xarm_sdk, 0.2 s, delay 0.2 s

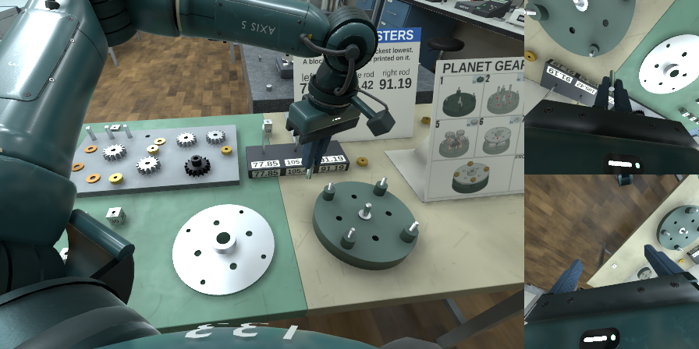R 382 -291 335, 0 0 -100, 0 100 0, 110. L 455 144 144, 4 10 -99, -86 51 2, 10. Base. Head 30 43. Camera 101 42 442, 63 37 -69, 51 -86 0
right.set_servo_cartesian([382.2, -291.2, 334.5, -179.9, 0.0, 180.0])
right.set_gripper_position(850)
left.set_servo_cartesian([455.0, 143.7, 143.8, 179.0, 5.9, -121.0])
left.set_gripper_position(81)
base.move(0.0, 0.0, 0.0)
head.move(30.5, 43.3)

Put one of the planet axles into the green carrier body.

right.set_servo_cartesian([382.1, -291.2, 334.4, -180.0, 0.0, 180.0])
left.set_servo_cartesian([490.5, 34.5, 142.8, 179.6, 5.8, -121.0])
left.set_gripper_position(2)
base.move(-0.1, 0.1, 0.0)
head.move(30.4, 43.3)
